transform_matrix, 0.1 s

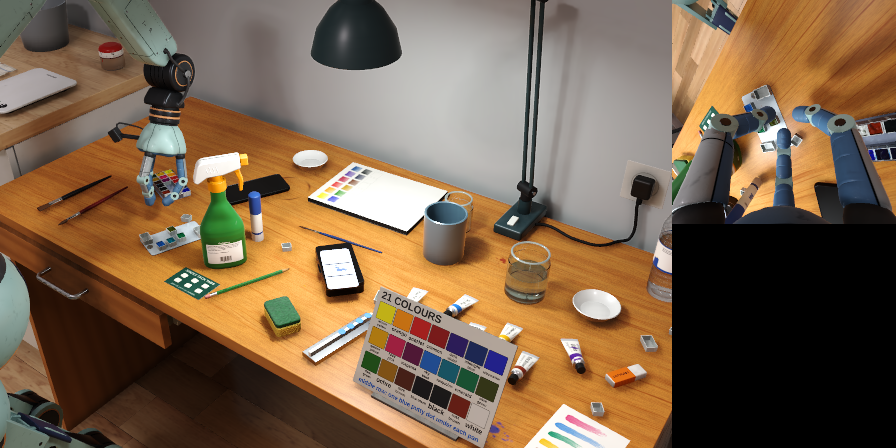R 386 -43 813, -40 -8 -91, 90 18 -41, 23, tips 0 -20 147, 17 10 147, -17 10 147. Base. Camera -486 -1078 1615, 68 47 -56, 56 -83 -1
matrix: -0.191 0.896 -0.401 0.386 0.982 0.175 -0.076 -0.043 0.002 -0.408 -0.913 0.813; gripper: 0.023; thumb: 0.000 -0.020 0.147; index: 0.017 0.010 0.147; middle: -0.017 0.010 0.147
base: 0.000 0.000 0.000

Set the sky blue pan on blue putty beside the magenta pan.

matrix: 0.062 0.911 -0.407 0.355 0.998 -0.056 0.027 -0.069 0.001 -0.408 -0.913 0.805
